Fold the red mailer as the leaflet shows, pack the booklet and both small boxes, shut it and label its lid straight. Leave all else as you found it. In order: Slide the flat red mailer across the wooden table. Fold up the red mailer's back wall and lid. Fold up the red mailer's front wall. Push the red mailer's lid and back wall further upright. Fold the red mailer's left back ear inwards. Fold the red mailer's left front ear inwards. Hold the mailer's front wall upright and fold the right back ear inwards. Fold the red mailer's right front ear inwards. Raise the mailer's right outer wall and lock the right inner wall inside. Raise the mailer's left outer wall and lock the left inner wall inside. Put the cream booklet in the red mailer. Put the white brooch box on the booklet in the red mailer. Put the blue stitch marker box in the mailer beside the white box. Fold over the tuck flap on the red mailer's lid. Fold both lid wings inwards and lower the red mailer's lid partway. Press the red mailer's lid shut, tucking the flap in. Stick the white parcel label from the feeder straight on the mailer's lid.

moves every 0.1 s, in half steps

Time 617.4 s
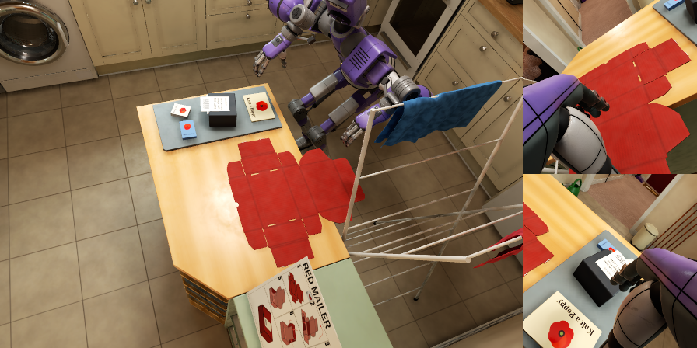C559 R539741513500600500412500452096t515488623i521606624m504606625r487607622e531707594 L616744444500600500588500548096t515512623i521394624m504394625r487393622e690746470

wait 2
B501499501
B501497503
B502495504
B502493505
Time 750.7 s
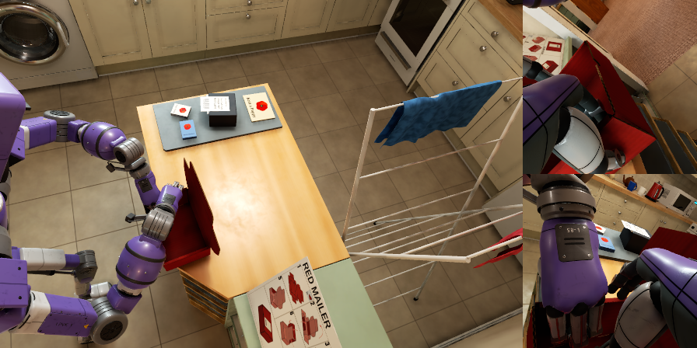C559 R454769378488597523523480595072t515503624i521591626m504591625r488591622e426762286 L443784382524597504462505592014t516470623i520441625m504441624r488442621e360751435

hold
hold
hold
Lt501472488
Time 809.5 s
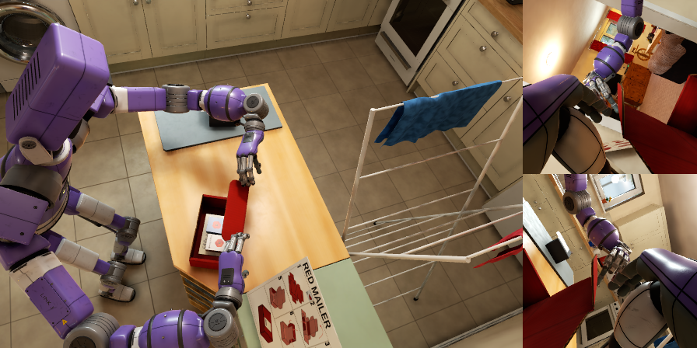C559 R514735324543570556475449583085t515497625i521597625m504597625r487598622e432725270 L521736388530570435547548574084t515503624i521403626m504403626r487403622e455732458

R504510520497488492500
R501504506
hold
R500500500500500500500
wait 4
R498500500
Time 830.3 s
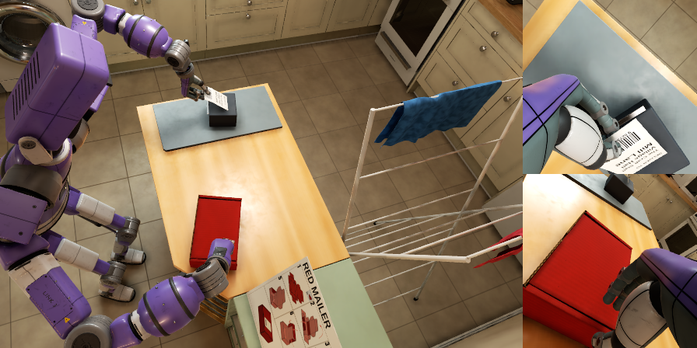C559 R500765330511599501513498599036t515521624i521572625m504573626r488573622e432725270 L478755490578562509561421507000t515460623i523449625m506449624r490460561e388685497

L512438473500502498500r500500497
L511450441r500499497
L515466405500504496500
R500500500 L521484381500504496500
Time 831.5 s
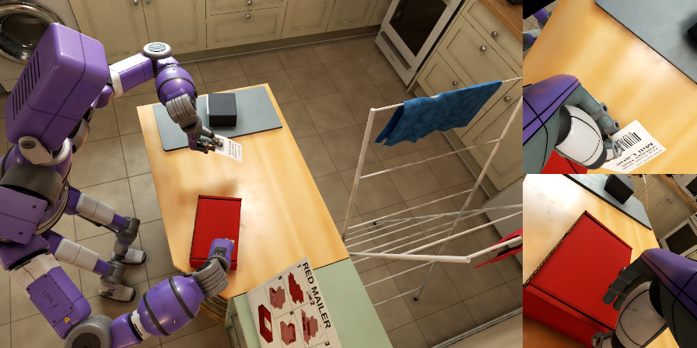C559 R500765330511599500513498599036t515521624i521572625m504573626r488573622e432725270 L493746419583555503555417501000t515460624i524449625m507450625r490457556e439714483

L495512373498504496500
L489516373498504496500e585510403
L485516372498506496500e579476403
L485516376500506496500e571470398
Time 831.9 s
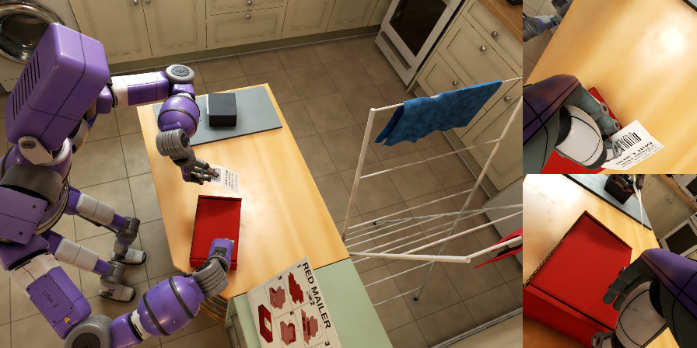C559 R500765330511599500513498599036t515521624i521572625m504573626r488573622e432725270 L490749392585553500553415500000t515460624i524449625m507450625r490457556e459716461

L485518376500504496500e562472389
L487520376498504498500e549486384
L492522385498506498500e530504390
L497526401
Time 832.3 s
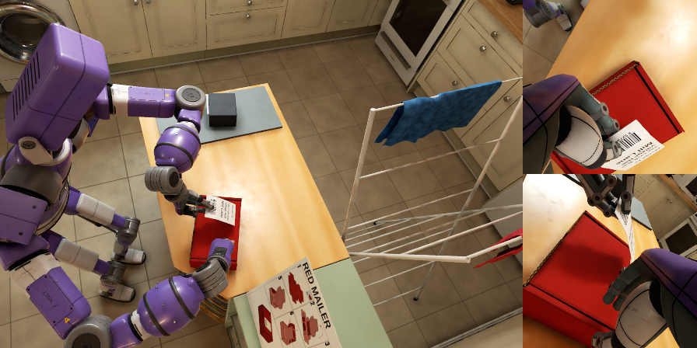C559 R500765330511599501513498599036t515521624i521572625m504573626r488573622e432725270 L488754365586551498550414498000t515460624i524449625m507450625r490457556e470714436

L499526422
L501520446498502498500
L503512472
L501504490500502500500
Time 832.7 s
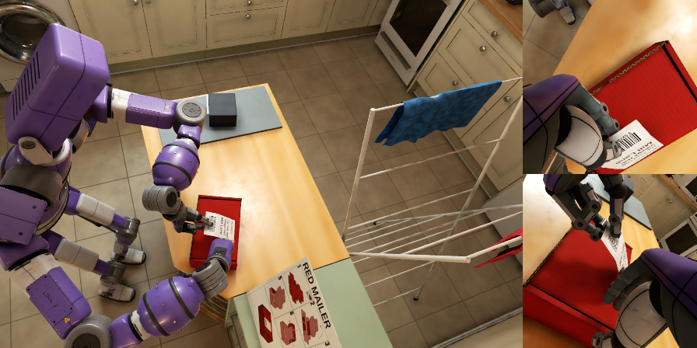C559 R500765330511599501513498599036t515521624i521572625m504573626r488573622e432725270 L489757355587550497550413498000t515460624i524450625m507450625r490457556e471716424

hold
hold
hold
R500500504 L500514500498502500500
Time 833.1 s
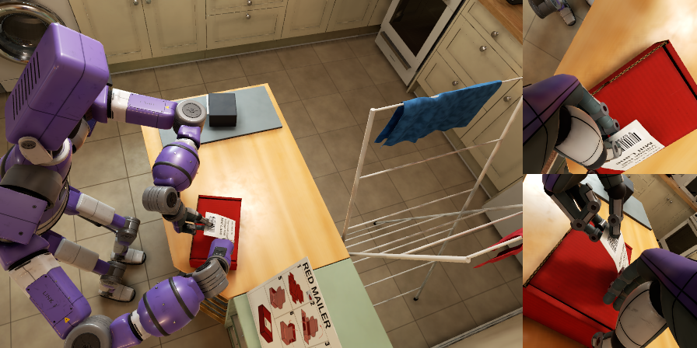C559 R500765330511599501513498599036t515521624i521572625m504573626r488573622e432725270 L489758355587550496550413498000t515460624i524450625m507450625r490457556e471716424

R501500512 L496526498500504502500
R503504536 L492532499500504504500
R505504559 L490534499499502506500
R504506571 L490534501501500508500
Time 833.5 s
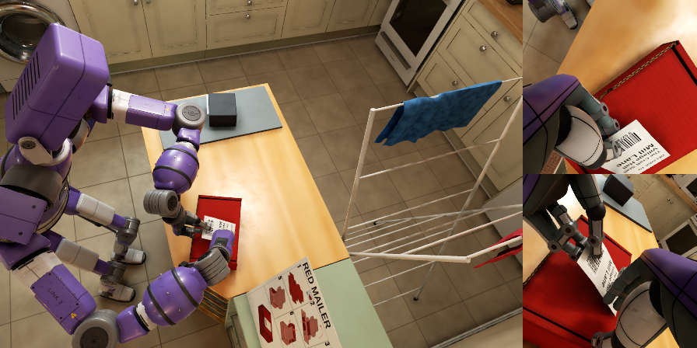C559 R501766339511599501513498599036t515521624i521572625m504573626r488573622e435726273 L487765355585553495553415497000t515460624i524450625m507450625r490457556e470720424

R504506573 L490528501501500510500
R504506573e529502535 L492522501499500508500
R504508565 L496514502499500506500
R503518538
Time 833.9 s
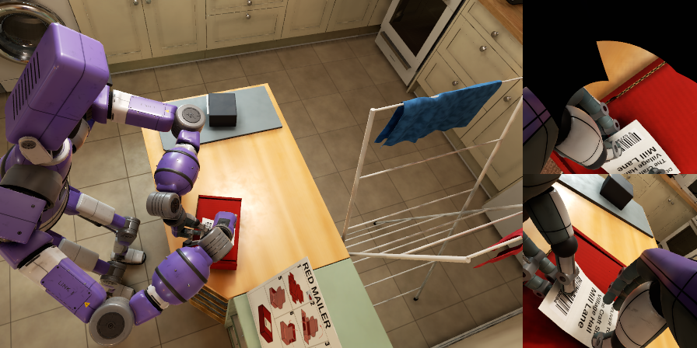C559 R501767354511599500513498599036t515521624i521572625m504573626r488573622e441727281 L485769355582557495557418497000t515460624i524450625m507450625r490457556e469722425

R501530514
R500538500
R500536498
R498522498
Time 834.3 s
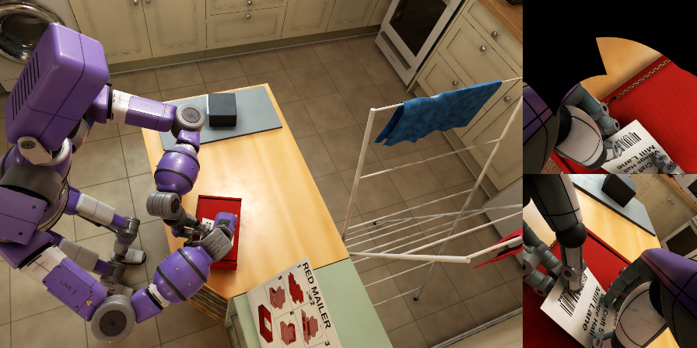C559 R502772354511599501513498599036t515521624i521572625m504573626r488573622e440730283 L485769355582557495557418497000t515460624i524449625m507450625r490457556e469722425

R498522498
Rt500500501
R498522498 Lt502485494i498506498m499507496
Ri501501501 Lt501489496i499504498m499505497
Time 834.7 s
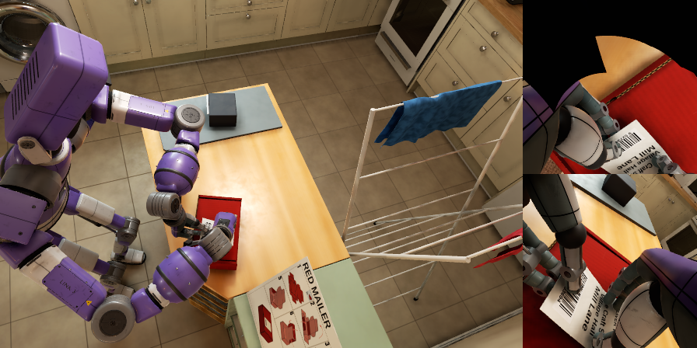C559 R502772354511599500513498599036t515521624i520572625m504573626r488573622e440730283 L485769355582557495557418497000t515460624i524449625m506450625r490457556e469722425

R498522498500498502500 L502498500t500496499i500502499m500502499
Lt500501500i500499500m500499500
Rt500500501 L502496500t500502500i500499500m500499500
L504496500t500502500i500498500m500498500
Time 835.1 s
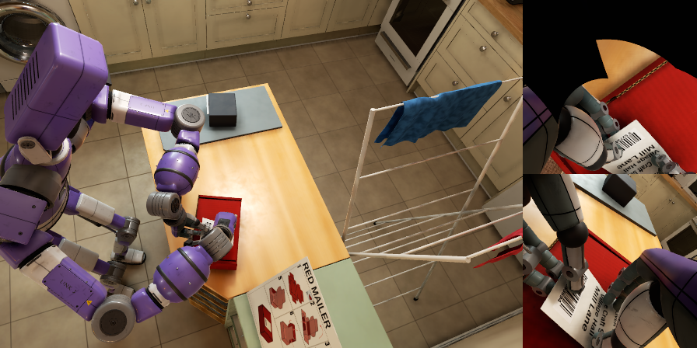C559 R502772355511599501513498599036t515521625i521571626m504573626r488573622e441730283 L486769355582557495557418496000t515462624i524448625m506448625r490457556e469722425

Ri501502501 L506494501500500498500t500502500i500497500m500498500
Ri501502500 L508492501500500496500t500506500i501491500m500493499r500501502
L508492501500500496500t500510501i500486501m500488500r500501505
Ri501503500 L508494501501500494500t500508500i500485500r500501505
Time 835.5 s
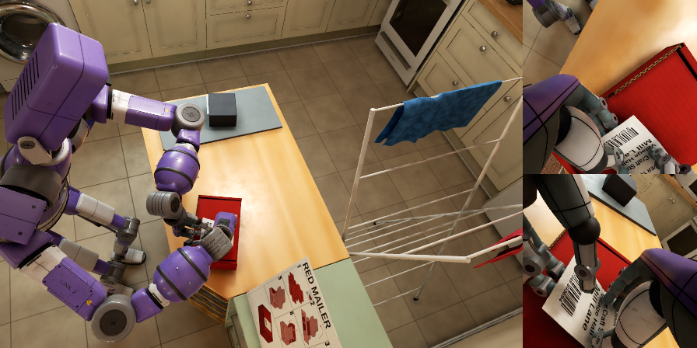C559 R502772354511599500513498599035t515522625i521572625m504573626r488573622e441730283 L487767355583555495555417496015t515469624i524439625m506438625r490458559e469721425

Rt500499500 L506492501500500482500i499487500m500493500r500501506
Ri501502500 L502490500499500470500t500501500i499491499r500501505
L500490500497500466500i500499500m500499500r500501504
L500490500497500464500i500504500
